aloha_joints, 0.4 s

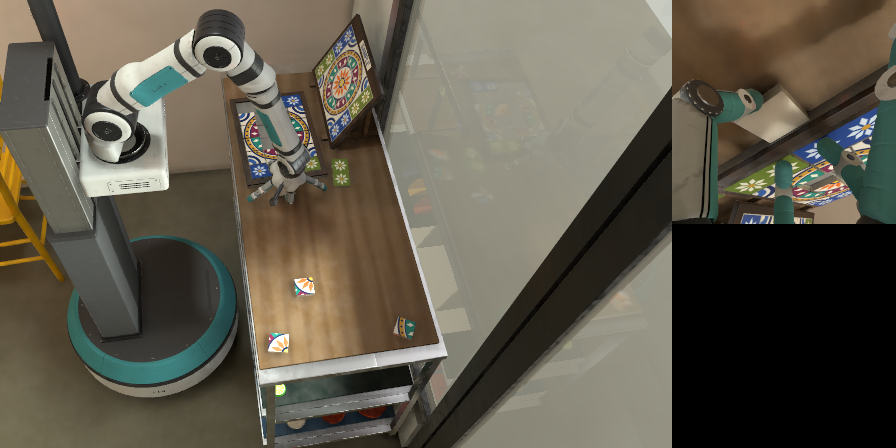R joints 10 43 119 44 31 -144, 483 20 40, -2 37 -93, -5 93 37, 65, tips 0 -42 147, 111 -36 131, 24 32 147, -24 32 146, -111 -36 130. Torso joints 745. Base. Camera 299 -1087 1539, 17 52 -83, 98 -18 9
[0.173, 0.743, 2.076, 0.775, 0.548, -2.512, 0.41, 0.000, -0.042, 0.147, 0.111, -0.036, 0.131, 0.024, 0.032, 0.147, -0.024, 0.032, 0.146, -0.111, -0.036, 0.130, 0.745, 0.000, 0.000, 0.000]

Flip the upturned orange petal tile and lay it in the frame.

[0.150, 0.715, 2.087, 0.722, 0.531, -2.443, 0.39, 0.000, -0.037, 0.146, 0.111, -0.036, 0.131, 0.024, 0.032, 0.147, -0.024, 0.032, 0.146, -0.111, -0.036, 0.130, 0.745, 0.000, 0.000, 0.000]
